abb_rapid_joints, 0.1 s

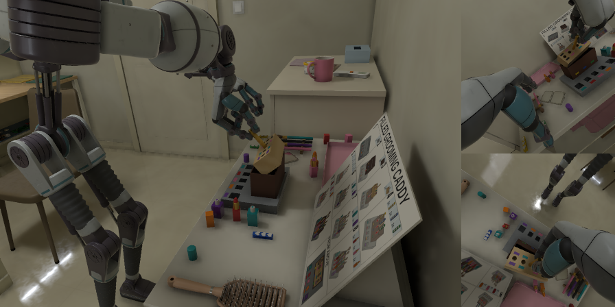R joints 102 29 -101 112 69 -78 -93, 637 -4 196, 74 0 -67, -67 1 -74, 0, tips 21 42 153, 25 70 155, 9 56 79. L joints 21 64 -29 137 17 -58 53, 531 247 157, 22 -4 -97, -96 18 -23, 119, tips 22 14 152, 30 -130 154, 6 -130 154. Torso joints 517. Base. Camera 864 -794 528, -31 84 -44, 95 31 -7
T_ROB_R: MoveAbsJ [102.5,28.7,-101.4,112.2,69.4,-77.9,-92.7], vmax, fine, tool0;
T_ROB_R: g_MoveTo 0.0;
T_ROB_R: Set_thumb [21.0,42.3,153.3];
T_ROB_R: Set_index [24.7,69.7,154.9];
T_ROB_R: Set_middle [8.9,55.5,78.5];
T_ROB_L: MoveAbsJ [20.8,63.9,-29.0,136.7,16.5,-58.4,52.9], vmax, fine, tool0;
T_ROB_L: g_MoveTo 119.0;
T_ROB_L: Set_thumb [21.5,13.6,151.9];
T_ROB_L: Set_index [29.9,-129.7,153.6];
T_ROB_L: Set_middle [5.8,-130.2,154.5];
Set_torso [517.1];
Set_base [0.0,0.0,0.0];

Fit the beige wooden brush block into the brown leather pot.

T_ROB_R: MoveAbsJ [103.4,28.0,-99.1,106.6,80.6,-79.7,-99.8], vmax, fine, tool0;
T_ROB_R: Set_thumb [23.4,59.6,147.7];
T_ROB_R: Set_index [27.4,53.0,148.7];
T_ROB_L: MoveAbsJ [20.8,63.9,-29.0,136.7,16.5,-58.3,52.9], vmax, fine, tool0;
Set_base [0.1,0.2,0.0];
